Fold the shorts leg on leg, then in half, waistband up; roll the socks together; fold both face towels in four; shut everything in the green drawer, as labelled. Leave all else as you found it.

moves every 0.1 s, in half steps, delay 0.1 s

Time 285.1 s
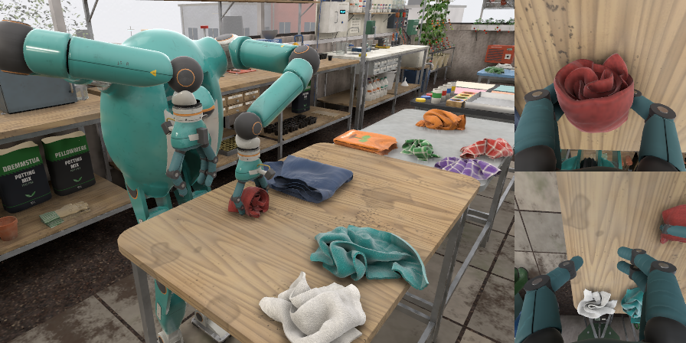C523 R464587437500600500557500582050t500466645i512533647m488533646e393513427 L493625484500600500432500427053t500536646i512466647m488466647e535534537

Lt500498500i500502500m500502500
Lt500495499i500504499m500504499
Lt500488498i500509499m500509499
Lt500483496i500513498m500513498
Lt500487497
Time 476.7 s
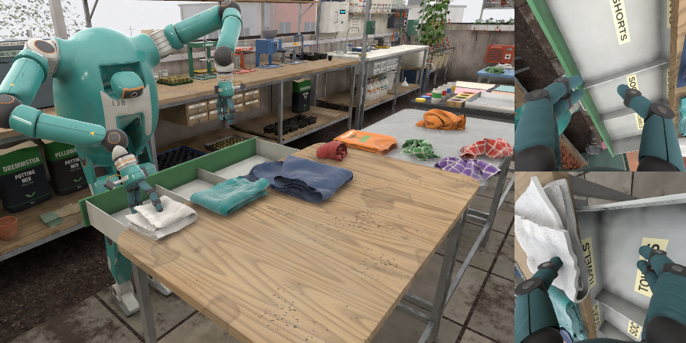C523 R420633487543582462439558554111t500435646i512563647m488563647e325561506 L468594604500600500543500410049t500534646i512467647m488468647e472498669

R504496496t500505500i500496500m500497500
R504496496500500500500i500497499m500497499
R504496496t500507500i500496500m500493500
R503498497t500503500i500496500m500497500
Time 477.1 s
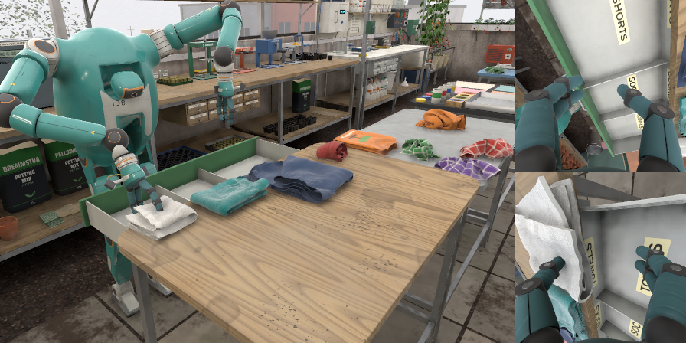C523 R421632486543582462439558554101t500440646i512558647m488559647e326561506 L468594604500600500543500410049t500534646i512467647m488468647e472498669

R504498496t500506500i500495500m500496500
R504496496499500499500t500502500m500496500
R504496496t500506500i500495500m500492500
R503498497t500508500i500495500m500496500
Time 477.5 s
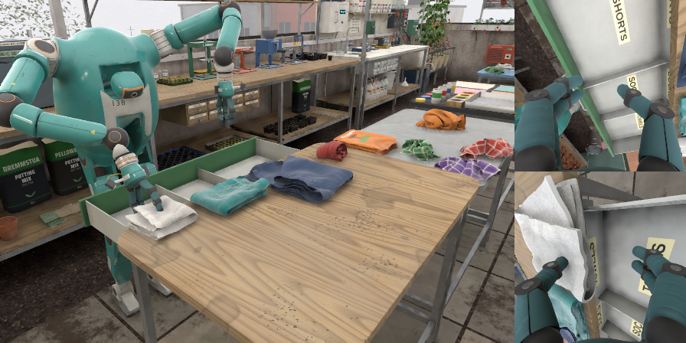C523 R422631486544581461439558554092t500444645i512553647m488553647e326560506 L469594604500600500543500410049t500534646i512467647m488468647e472498669

R504496499t500507500i500495500m500496500
R504496499t500508500i500495500m500496500
R504496496t500505500i500495500
Rt500507500i500495500m500496500
